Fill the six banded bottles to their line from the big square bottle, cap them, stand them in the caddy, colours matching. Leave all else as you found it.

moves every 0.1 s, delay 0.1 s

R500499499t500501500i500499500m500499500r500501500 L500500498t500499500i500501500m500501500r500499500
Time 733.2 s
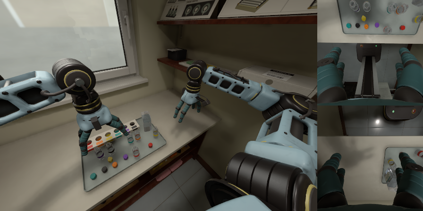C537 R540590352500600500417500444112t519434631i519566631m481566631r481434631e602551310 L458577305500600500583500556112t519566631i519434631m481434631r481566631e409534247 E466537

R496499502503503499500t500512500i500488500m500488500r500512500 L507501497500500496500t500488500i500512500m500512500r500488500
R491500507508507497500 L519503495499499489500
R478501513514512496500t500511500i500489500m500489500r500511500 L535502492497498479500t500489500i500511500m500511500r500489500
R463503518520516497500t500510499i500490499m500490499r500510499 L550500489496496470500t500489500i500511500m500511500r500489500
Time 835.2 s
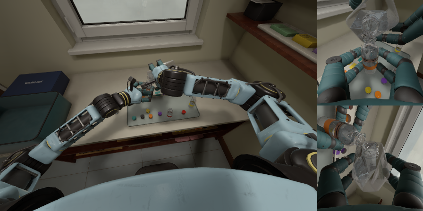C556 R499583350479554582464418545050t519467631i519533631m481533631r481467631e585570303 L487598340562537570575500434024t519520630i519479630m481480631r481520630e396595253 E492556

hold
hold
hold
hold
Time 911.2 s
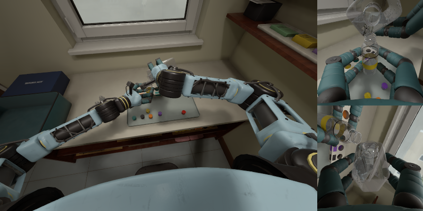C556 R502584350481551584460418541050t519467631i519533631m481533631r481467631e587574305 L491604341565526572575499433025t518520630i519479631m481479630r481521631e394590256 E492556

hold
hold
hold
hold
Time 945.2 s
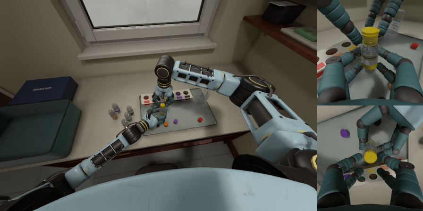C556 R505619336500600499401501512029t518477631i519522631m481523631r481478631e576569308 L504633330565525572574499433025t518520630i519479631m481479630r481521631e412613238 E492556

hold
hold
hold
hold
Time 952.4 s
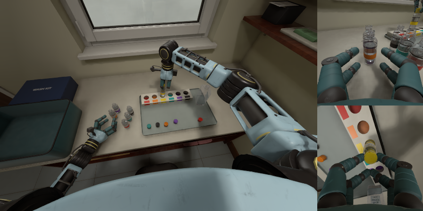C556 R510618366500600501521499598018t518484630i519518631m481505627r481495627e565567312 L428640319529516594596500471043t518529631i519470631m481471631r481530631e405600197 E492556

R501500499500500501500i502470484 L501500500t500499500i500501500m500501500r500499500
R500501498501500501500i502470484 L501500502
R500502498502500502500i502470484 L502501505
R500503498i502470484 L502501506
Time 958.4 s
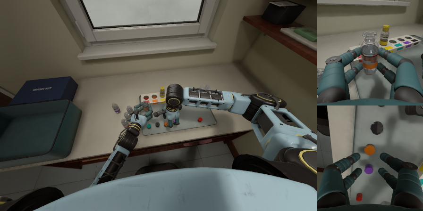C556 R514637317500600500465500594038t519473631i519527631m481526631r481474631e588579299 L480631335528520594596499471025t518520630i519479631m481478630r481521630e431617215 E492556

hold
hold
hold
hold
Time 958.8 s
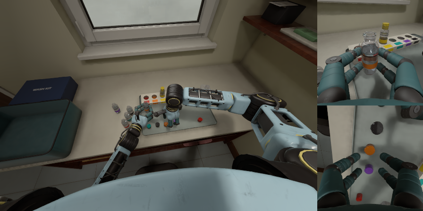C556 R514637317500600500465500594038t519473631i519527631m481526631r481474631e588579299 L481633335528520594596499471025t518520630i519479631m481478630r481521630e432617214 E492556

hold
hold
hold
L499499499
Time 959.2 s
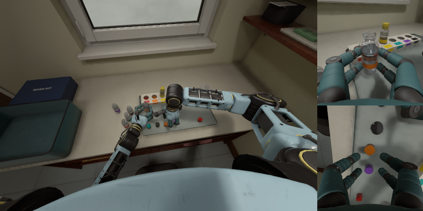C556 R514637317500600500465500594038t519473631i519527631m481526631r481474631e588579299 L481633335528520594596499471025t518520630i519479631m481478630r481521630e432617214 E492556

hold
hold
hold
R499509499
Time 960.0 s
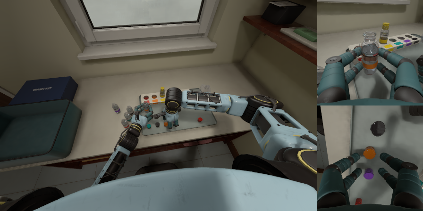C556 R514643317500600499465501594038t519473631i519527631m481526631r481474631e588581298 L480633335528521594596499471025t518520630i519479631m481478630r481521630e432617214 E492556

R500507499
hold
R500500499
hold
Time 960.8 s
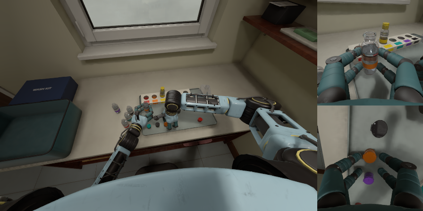C556 R514645317500600500465500594028t519478631i519523631m481522631r481478631e587582298 L481633335528521594596500471025t518520630i519479631m481478630r481521630e432617214 E492556

Rt500502500i500496499m500496499r500504499 L501499499500500501500
R500501499t500509496i500483493m500486493r500515493
R499499500501499500500t500518491i500471485m500475486r500525485
R498487500501495500500t500521489i500468482m500473483r500527483
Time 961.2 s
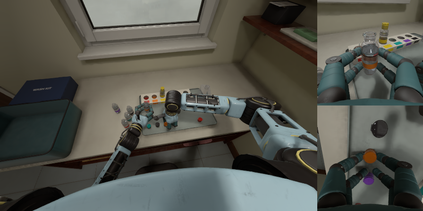C556 R514646317500600500465500594020t519482631i519518631m481509628r481491629e587582298 L481633335528521594596501471025t518520630i519479631m481478630r481521630e432617215 E492556

R497471500500488500500t500523489i500465481m500477486r500522486
R496456501500470500500i500465480e499478512
R495448501500451500500e498471515
R495448501500438500500r500522486
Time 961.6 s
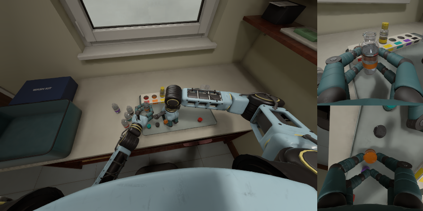C556 R513636317500600500446499584018t519484630i519518631m481505627r481495627e588579299 L481633335528521594596501471025t518520630i519479631m481478630r481521630e432617215 E492556

R495451501500432499500
R495456501500430499500
R495459501500430499500
R493462502500430499500
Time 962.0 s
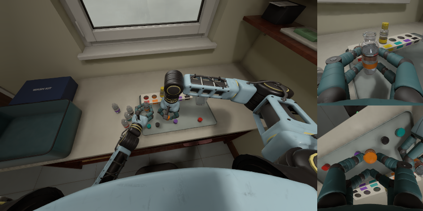C556 R511619318500600501402500520018t519484630i519518631m481505627r481495627e587569304 L481633335528521594596501471025t518520630i519479631m481478630r481521630e432617215 E492556

R490464503500430499500
R484468505500430500500
R479473508499430500500
R473480510500430499500e472484513
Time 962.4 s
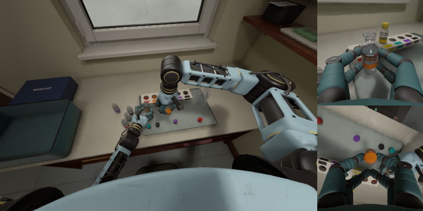C556 R508607320500600500419500442018t519484630i519518631m481505627r481495627e583563307 L481633335528521594596501471025t518520630i519479631m481478630r481521630e432617215 E492556

R470486512500430499500
R466491513501430500500
R464496514500431500500
R461502515500431501500
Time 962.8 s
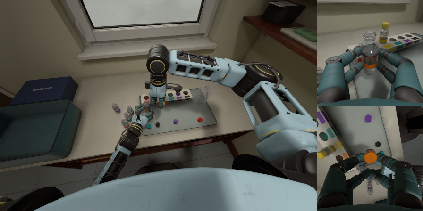C556 R497603324500600500488500401018t519484630i519518631m481505627r481495627e573558311 L481633335528521594596501471025t518520630i519479631m481478630r481521630e433617215 E492556

R459507516500432501500
R461517515501437501500
R465525513501446501500
R475528510501463501500
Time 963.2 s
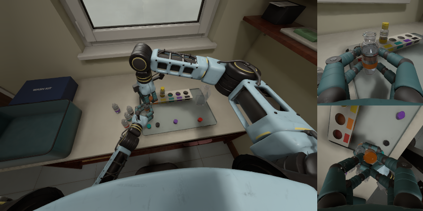C556 R484606330501600499561499421018t519484630i519518631m481505627r481495627e559558314 L481633335528521594596501471025t518520630i519479631m481478630r481521630e433617214 E492556

R484525506501480501500
R493517503
R497509500t500522491i500464479
hold
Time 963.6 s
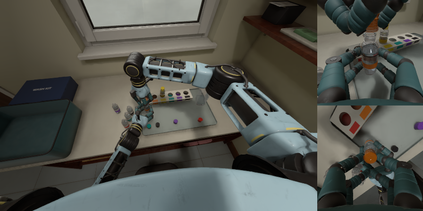C556 R479614332500600499579499438018t519484630i519518631m481505627r481495627e552561313 L481633335528521594596501471025t518520630i519479631m481478630r481521630e433617214 E492556

hold
hold
hold
R501500499501500500500
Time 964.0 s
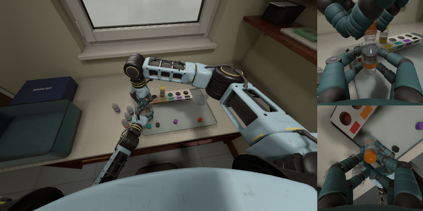C556 R478614332500600500579500438018t519484630i519518631m481505627r481495627e552561313 L481633335528521594596501471025t518520630i519479631m481478630r481521630e433617214 E492556

hold
R501502499
R501503499
R501505499
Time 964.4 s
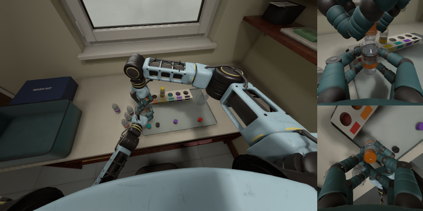C556 R478615332500600501579500438018t519484630i519518631m481505627r481495627e552561313 L481633335528521594596501471025t518520630i519479631m481478630r481521630e433617214 E492556

R501506499
R500506499e500499500
R500506499
R500505499
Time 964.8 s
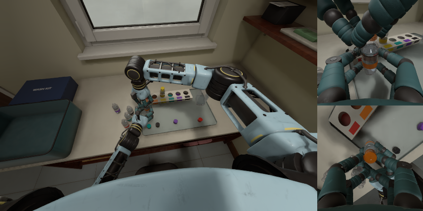C556 R478617332500600500579500438018t519484630i519518631m481505627r481495627e552562313 L481633335528521594596501471025t518520630i519479631m481478630r481521630e433617214 E492556

R500504499t500521490i500465480m500479487r500521487 L500500499
R500499499
hold
hold
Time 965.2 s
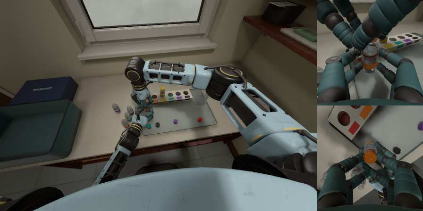C556 R478618332500600501579500438018t519484630i519518631m481505627r481495627e552562313 L481634335528521594596501471025t518520630i519479631m481478630r481521630e433617215 E492556

hold
hold
R501500499
hold
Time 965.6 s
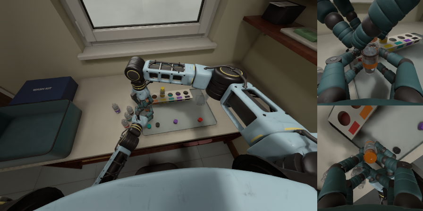C556 R478617332500600500579500438018t519484630i519518631m481505627r481495627e552562313 L481633335528521594596501471025t518520630i519479631m481478630r481521630e433617214 E492556

R500500500500510500500
R498500502500523500500
R496500505500541500500
R496500508500556501500
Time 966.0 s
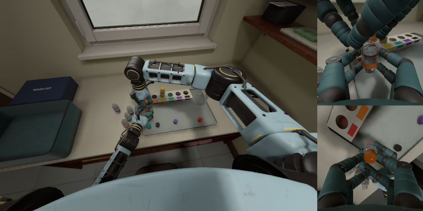C556 R478618333500600500568500427018t519484630i519518631m481505627r481495627e552562313 L481633335528521594596501471025t518520630i519479631m481478630r481521630e433617215 E492556

R497500510501566501500
R499500511501570500500
R501500512501571500500e496502499
R504500511500572500500e499502499
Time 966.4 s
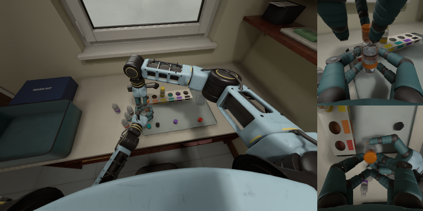C556 R477618336500600500499500400018t519484630i519518631m481505627r481495627e550564312 L481633335528521594596501471025t518520630i519479631m481478630r481521630e433617215 E492556

R507500510501572501500e502503500
R509500509501572501500e506506499
R511500507501572501500e507505500
R512500505500572500500e508506499
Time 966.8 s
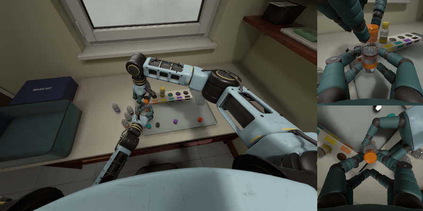C556 R479618340500600501424500435018t519484630i519518631m481505627r481495627e550565312 L481634335528521594596501471025t518521630i519479631m481478630r481521630e433617215 E492556

R513500502500571500500
R513500500500571500500
R513500497500571500500
R513500494500572500500
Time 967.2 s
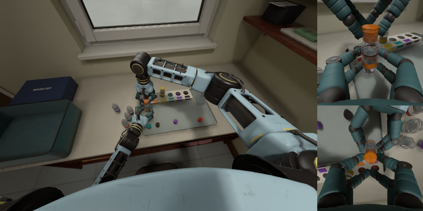C556 R483618341500600500401500514018t519484630i519518631m481505627r481495627e553568312 L481633335528521594596501471026t518521630i519479631m481478630r481521630e433617215 E492556

R511500492500572500500
R510500490500572500500e510510497
R507500488500572500500
R505500487500572500500
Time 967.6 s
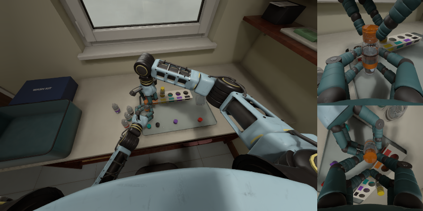C556 R486618339500600500445500584018t519484630i519518631m481505627r481495627e556572311 L481633335528521594596501471025t518521630i519479631m481478630r481521630e432617215 E492556

R502500486500571500500
R499500487500571500500i500464479m500479486r500522486
R496500487500572500500e497507497
R494500488500572500500e496502499
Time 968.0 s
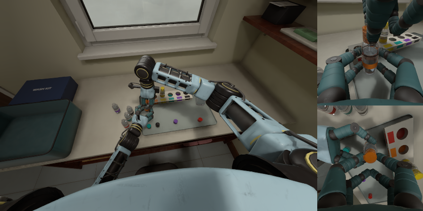C556 R486618335500600500527500596018t519484630i519518631m481505627r481495627e557576309 L481633335528521594596501471025t518521630i519479631m481478630r481521630e432617215 E492556

R492500490500572500500
R491500492500571501500
R491500494500565501500
R491500496500555500500
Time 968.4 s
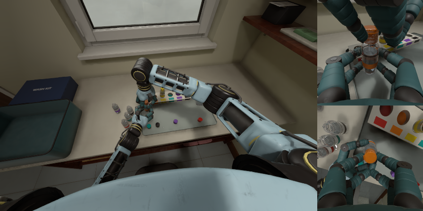C556 R484618332500600500590500544018t519484630i519517631m481505627r481495627e555578308 L481633335528521594596501471025t518521630i519479631m481478630r481521630e433617215 E492556

R494500497500537500500
R497500498500520500500
hold
hold
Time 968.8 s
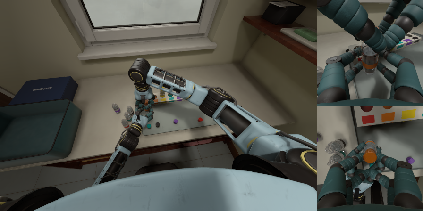C556 R482618331500600500600500504018t519484630i519517631m481505627r481495627e552581306 L481633335528521594596501471025t518521630i519479631m481478630r481521630e433617215 E492556

hold
R501500499500498500500t499520492i500467482m500480488r500520488
R501500500500495500500t500509497i500484494m500491495r500509495
R503500500500488500500t500499500i500501500m500501500r500499500
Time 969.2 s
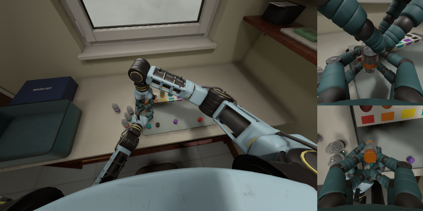C556 R482618331500600500600500504018t519483630i519517631m481505627r481495627e552582306 L481633335528521594596501471025t518521630i519479631m481478630r481521630e433617214 E492556

R505500500500478500500t500498500i500503500m500503500r500498500e506493504
R507500501500461500500t500496500i500505500m500504500r500496500
R509500502500446500500m500504500r500496500
R510499505500436500500r500497500
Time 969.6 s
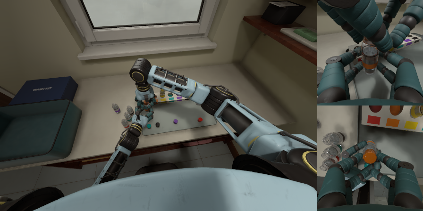C556 R483618331500600500596500527024t519480631i519520631m481508627r481492627e554580307 L481633335528521594596501471025t518521630i519479631m481478630r481521630e433617215 E492556

R509499507500433500500i500501500m500506501r500494501
R508499508500431500500m500509502r500491502
R506499510500431500500m500509503r500490503e506485506
R503499510500431499500t500499500m500508503r500492503e503484506
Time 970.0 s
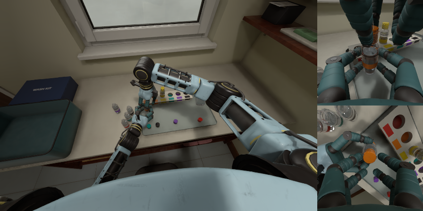C556 R486618334500600500541500591028t519478631i519523631m481515628r481485628e557576309 L481633335528521594596501471025t518521630i519479631m481478630r481521630e433617214 E492556

R501499511500431500500r500495502e500485505
R498499510500431500500m500504501r500497501e497487504
R496499510500431500500e494488504
R494500508500431500500e493490503
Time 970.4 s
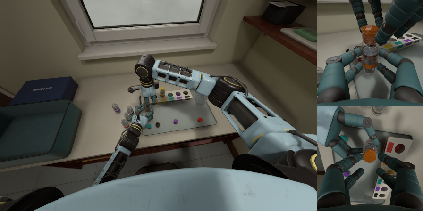C556 R486618338500600500461500592029t519477631i519523631m481522631r481479631e558571311 L481633335528521594596501471025t518521630i519479631m481478630r481521630e433617214 E492556

R492499507500432500500e491489503
R492499505500440500500r500499500
R493499503501451500500
R496499501501469500500
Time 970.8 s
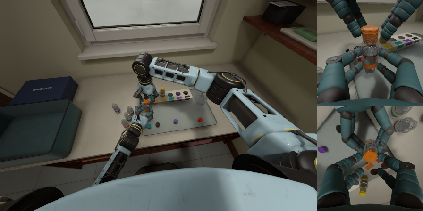C556 R484618341500600500408500540029t519477631i519523631m481523631r481478631e555567312 L481633335528521594596501471025t518521630i519479631m481478630r481521630e433617214 E492556

R498499500
R500499499500495500500
hold
hold
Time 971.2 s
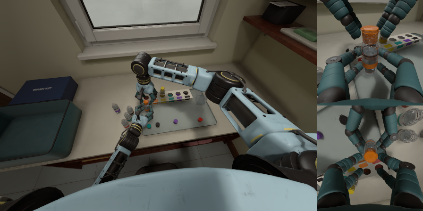C556 R483618341500600501402500521029t519477631i519523631m481523631r481477631e554566312 L481633335528521594596501471025t518521630i519479631m481478630r481521630e433617214 E492556

R500500499
Rt500511500i500489500m500489500r500511500
R499501497t500505499i500492498m500492498r500508498
R499502497500501500500t500503500i500497500m500497500r500503500
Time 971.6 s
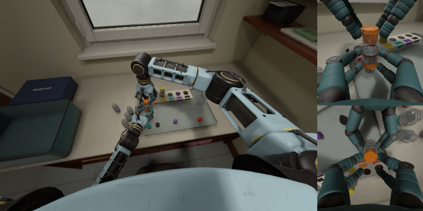C556 R483618341500600500402500521022t519482631i519519631m481519631r481481631e554567312 L481633335528521594596501471025t518521630i519479631m481478630r481521630e433617214 E492556

Rt500499500i500501500m500496500r500504500
R500501498500502500500
R500500498500502500500
R501500499500503500500t500506498i500491497m500494497r500506497
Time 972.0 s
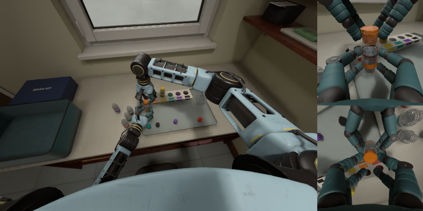C556 R483619340500600500403500523023t519481631i519520631m481514631r481486631e554567312 L481633335528521594596501471025t518521630i519479631m481478630r481521630e433617214 E492556

R501499499500504500500t500515494i500477490m500482491r500518491
R502499498501511500500t500523490i500466482m500471483r500529483
R503499497501522500500t500523489i500465481m500474484r500526484
R505499496500535500500t500523489
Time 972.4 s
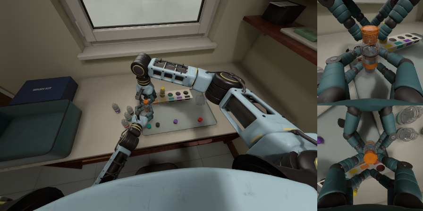C556 R483619340500600501405500531018t519483630i519517630m481505627r481495627e554567312 L481633335528521594596501471025t518520630i519479631m481478630r481521630e433617214 E492556

R507500495500546500500
R507500494500554501500
R506500493500557501500e507507498
R505499492500559500500
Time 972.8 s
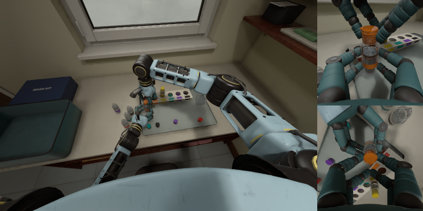C556 R485619339500600501434499575018t519483630i519517630m481505627r481495627e556570311 L481633335528521594596501471025t518520630i519479631m481478630r481521630e433617214 E492556

R504499491500559500500
R502500490500559500500
R500500490500559501500
R499500490500558501500
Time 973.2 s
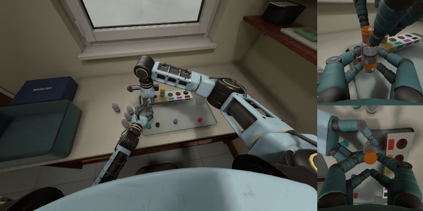C556 R486619336500600501498499600018t519483630i519517630m481505627r481495627e557573310 L481633335528521594596501471025t518520630i519479631m481478630r481521630e432617215 E492556

R498499490500556500500e497508497
R497499491500551500500
R496499493500545500500
R496500495500538500500
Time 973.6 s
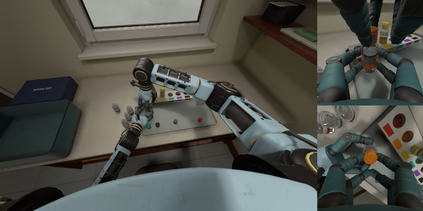C556 R485619333500600501558499581018t519483630i519517630m481505627r481495627e557576309 L481633335528521594596501471025t518520630i519479631m481478630r481521630e432617215 E492556

R497500496500532500500
R497499497500528500500
R497499497500526500500
R498499497500520500500
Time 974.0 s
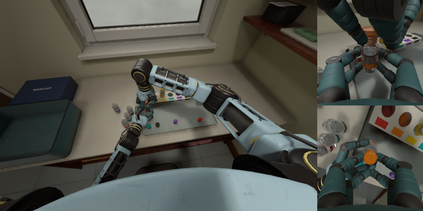C556 R484619332500600500585500553018t518483630i519517630m481505627r481495627e555579308 L481633335528521594596501471025t518520630i519479631m481478631r481521630e432617215 E492556

R499499498501512500500
hold
hold
hold
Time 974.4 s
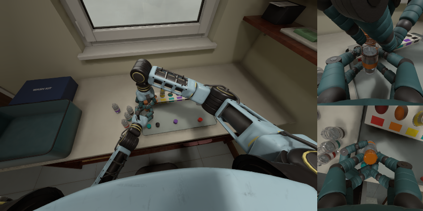C556 R483619332500600501591499541018t518483630i519517630m481505627r481495627e554580307 L481633335528521594596501471025t518520630i519479631m481478631r481520630e432617215 E492556

hold
Lt500492498i500513496m500513496r500488496
L500499498t500501500i500500501m500501500r500501500
Lt500502500i500498500m500498500r500502500
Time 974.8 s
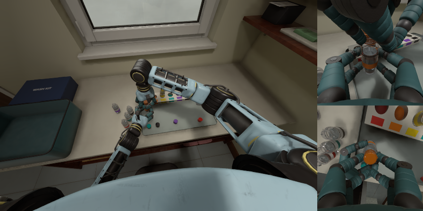C556 R483619332500600501591499541018t518483630i519517630m481505627r481495627e554580307 L481633335528521594596501471026t518521630i519478631m481477631r481521630e432617215 E492556

R500498500500499500500 L499499496t500504500i500496499m500496499r500504500
R501493507500490500500 L496496486t500510500i500489499m500490499r500511500
R502489516500477500500 L493491476500500500500t500512501i500488499m500490500r500513501
R503488521500461500500t500522490i499465480e500481508 L489479470500502500500t500509501i500491500r500509501
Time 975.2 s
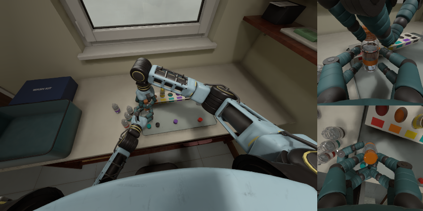C556 R483618333500600501588499547018t519484630i519518631m481505627r481495627e554579308 L480633332528521594596501471041t518528630i519471631m481471630r481527630e432617213 E492556

R504491523500448500500e501479508 L485466470500505500500t500504500i500497500m500497500
R504494523500440500500 L480458475501508499500t500501500m500499500
R504496522500436500500 L474457479501511499500
R503498520500435500500 L460466476501515499500
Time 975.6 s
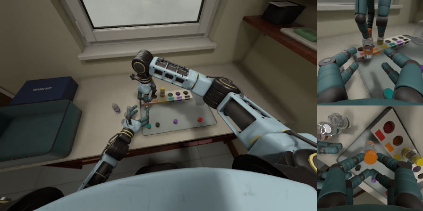C556 R485615341500600500546500589018t519483630i519517631m481505627r481495627e554573310 L474622323534521592594501465053t518534631i519466631m481466631r481534631e419612207 E492556

R503498518500435501500 L448477472501518499500
R503499517500435501500 L444492469502519499500
R503499516501435501500 L447506470502519498500
R504499517501435500500e496487503 L457524475502518498500
